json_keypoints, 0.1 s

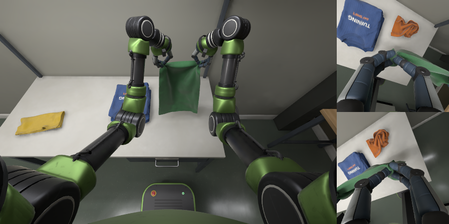R 684 -164 1254, 29 -1 -96, -35 -93 -10, 0, tips 0 -12 145, 12 1 146, -12 3 145. L 684 30 1254, 29 0 -96, 32 -94 9, 0, tips 0 9 144, 12 -3 146, -12 -6 145. Base. Head 0 57. Camera 106 -1 1705, 54 0 -84, 0 -100 0
{"right": {"points": [649.7, -163.1, 1369.3, 688.0, -154.5, 1255.5, 680.9, -173.1, 1253.5], "thumb": [0.0, -11.9, 144.7], "index": [11.5, 1.1, 145.7], "middle": [-11.5, 2.8, 145.3]}, "left": {"points": [649.4, 29.5, 1369.1, 687.2, 20.6, 1255.2, 680.9, 39.4, 1253.3], "thumb": [0.0, 9.1, 143.9], "index": [11.5, -3.1, 145.6], "middle": [-11.5, -6.3, 145.3]}, "base": [0.0, 0.0, 0.000], "head": [0.001, 1.000]}

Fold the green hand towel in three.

{"right": {"points": [650.7, -163.7, 1379.1, 689.4, -155.3, 1265.4, 682.2, -173.9, 1263.3], "thumb": [0.0, 15.6, 128.9], "index": [11.5, -19.6, 133.7], "middle": [-11.5, -17.3, 133.9]}, "left": {"points": [649.0, 28.6, 1379.1, 687.9, 20.0, 1265.4, 681.3, 38.8, 1263.5], "thumb": [0.0, -16.5, 128.3], "index": [11.5, 16.8, 134.4], "middle": [-11.5, 14.0, 134.5]}}
